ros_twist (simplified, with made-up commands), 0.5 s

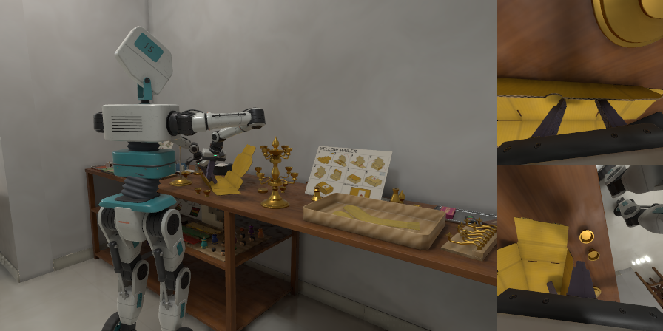R 382 -165 108, 22 38 -90, -66 74 15, 0. L 631 -66 19, 38 -29 -88, 61 79 0, 69. Base. Camera -1238 -995 483, 93 33 -17, 34 -94 0

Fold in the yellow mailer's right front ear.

right_twist: {linear: {x: 0.002, y: 0.039, z: -0.075}, angular: {x: 0.01, y: -0.02, z: 0.00}}
right_gripper: {position: 0.000}
left_twist: {linear: {x: 0.000, y: 0.000, z: 0.000}, angular: {x: 0.00, y: 0.00, z: 0.00}}
left_gripper: {position: 0.069}
cmd_vel: {linear: {x: 0.000, y: 0.000}, angular: {z: 0.000}}
